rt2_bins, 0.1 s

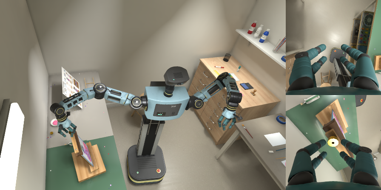R 214 -702 421, 18 20 -96, 20 95 23, 35, tips 18 -26 131, 19 26 131, -19 25 131, -19 -25 131. L 339 336 612, 31 0 -95, 26 -96 9, 36, tips 19 26 131, 19 -26 131, -19 -26 131, -19 26 131. Base. Camera 998 -429 1589, -69 18 -70, 13 98 12

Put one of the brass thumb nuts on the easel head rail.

0 128 129 127 131 131 146 175 128 128 128 128 128 128 128 128 128 128 128 128 128 128 128 128 128 128 172 128 128 128 128 128 128 128 128 128 128 128 128 128 128 128
